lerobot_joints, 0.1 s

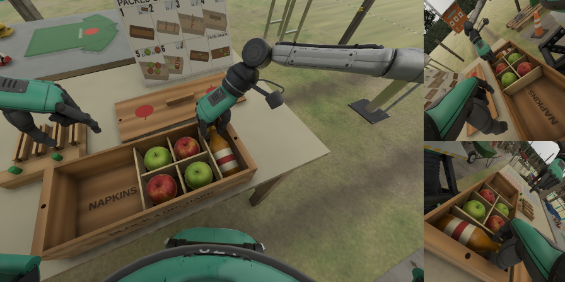R joints 99 33 -100 100 121 -58 -61, 408 17 81, 1 0 -100, -44 90 0, 10, tips 16 29 124, 16 63 126, 7 45 63, -10 43 56, -22 42 51. L joints 90 110 -75 132 123 -67 -46, 319 306 179, -1 0 -100, -44 90 1, 47, tips 16 -4 125, 15 -90 126, 6 -43 75, -10 -40 66, -22 -39 60. Torso joints 235. Base. Head 3 49. Camera 135 5 453, 55 3 -83, 5 -100 -1
{"right_j1.pos": 98.6, "right_j2.pos": 33.3, "right_j3.pos": -99.9, "right_j4.pos": 100.1, "right_j5.pos": 120.6, "right_j6.pos": -58.1, "right_j7.pos": -60.9, "right_grip.pos": 10, "right_thumb_x.pos": 16.0, "right_thumb_y.pos": 28.7, "right_thumb_z.pos": 123.9, "right_index_x.pos": 16.4, "right_index_y.pos": 62.7, "right_index_z.pos": 125.6, "right_middle_x.pos": 6.6, "right_middle_y.pos": 44.7, "right_middle_z.pos": 62.8, "right_ring_x.pos": -10.3, "right_ring_y.pos": 42.9, "right_ring_z.pos": 55.6, "right_little_x.pos": -22.2, "right_little_y.pos": 42.2, "right_little_z.pos": 50.8, "left_j1.pos": 89.7, "left_j2.pos": 110.3, "left_j3.pos": -74.9, "left_j4.pos": 132.4, "left_j5.pos": 123.0, "left_j6.pos": -67.0, "left_j7.pos": -45.8, "left_grip.pos": 49, "left_thumb_x.pos": 15.6, "left_thumb_y.pos": -4.0, "left_thumb_z.pos": 124.6, "left_index_x.pos": 15.2, "left_index_y.pos": -89.6, "left_index_z.pos": 125.6, "left_middle_x.pos": 6.1, "left_middle_y.pos": -43.2, "left_middle_z.pos": 74.6, "left_ring_x.pos": -9.6, "left_ring_y.pos": -40.2, "left_ring_z.pos": 65.9, "left_little_x.pos": -21.5, "left_little_y.pos": -38.9, "left_little_z.pos": 59.6, "t1.pos": 234.9, "forward.pos": 0.0, "left.pos": 0.0, "turn_left.pos": 0.0, "pan.pos": 2.9, "tilt.pos": 48.6}

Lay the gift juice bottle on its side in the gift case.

{"right_j1.pos": 98.7, "right_j2.pos": 33.6, "right_j3.pos": -99.7, "right_j4.pos": 100.4, "right_j5.pos": 120.7, "right_j6.pos": -58.3, "right_j7.pos": -60.8, "right_grip.pos": 0, "right_thumb_x.pos": 19.5, "right_thumb_y.pos": 49.6, "right_thumb_z.pos": 116.9, "right_index_x.pos": 19.4, "right_index_y.pos": 41.5, "right_index_z.pos": 117.7, "right_middle_x.pos": 6.5, "right_middle_y.pos": 44.8, "right_middle_z.pos": 62.8, "right_ring_x.pos": -10.5, "right_ring_y.pos": 43.2, "right_ring_z.pos": 55.5, "right_little_x.pos": -21.8, "right_little_y.pos": 42.3, "right_little_z.pos": 50.9, "left_j1.pos": 89.7, "left_j2.pos": 110.4, "left_j3.pos": -74.9, "left_j4.pos": 132.6, "left_j5.pos": 123.0, "left_j6.pos": -67.0, "left_j7.pos": -45.7, "left_grip.pos": 50, "left_thumb_x.pos": 15.6, "left_thumb_y.pos": -4.1, "left_thumb_z.pos": 124.6, "left_index_x.pos": 15.0, "left_index_y.pos": -89.8, "left_index_z.pos": 125.6, "left_middle_x.pos": 6.1, "left_middle_y.pos": -43.3, "left_middle_z.pos": 73.8, "left_ring_x.pos": -9.7, "left_ring_y.pos": -40.2, "left_ring_z.pos": 65.6, "left_little_x.pos": -21.4, "left_little_y.pos": -38.9, "left_little_z.pos": 59.7, "t1.pos": 234.8, "forward.pos": 0.0, "left.pos": -0.1, "turn_left.pos": 0.0, "pan.pos": 2.9, "tilt.pos": 48.6}
